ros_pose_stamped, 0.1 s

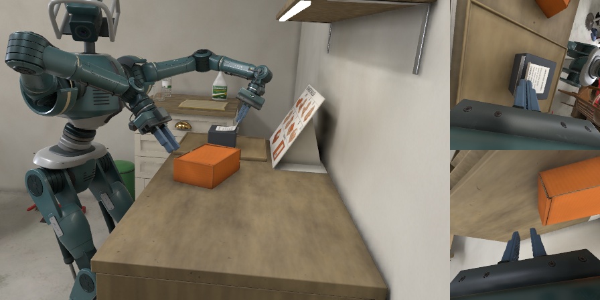R 484 -170 129, 69 1 -72, -1 100 0, 22. L 481 345 123, -29 -38 -88, -86 -30 42, 0. Base. Camera 1063 -1116 449, -38 88 -28, 91 41 5
right_pose: {position: {x: 0.4836, y: -0.1702, z: 0.1293}, orientation: {x: -0.004, y: 0.927, z: 0.003, w: 0.375}}
right_gripper: {position: 0.0222}
left_pose: {position: {x: 0.4811, y: 0.3453, z: 0.1231}, orientation: {x: 0.807, y: -0.537, z: -0.018, w: 0.245}}
left_gripper: {position: 0.0003}
base: {forward: 0.0000, left: 0.0000, turn_left: 0.000}

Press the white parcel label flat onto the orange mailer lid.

right_pose: {position: {x: 0.4832, y: -0.1702, z: 0.1297}, orientation: {x: -0.004, y: 0.927, z: 0.003, w: 0.375}}
left_pose: {position: {x: 0.4753, y: 0.3434, z: 0.1420}, orientation: {x: 0.806, y: -0.538, z: -0.018, w: 0.246}}
left_gripper: {position: 0.0000}
base: {forward: 0.0000, left: -0.0002, turn_left: 0.000}
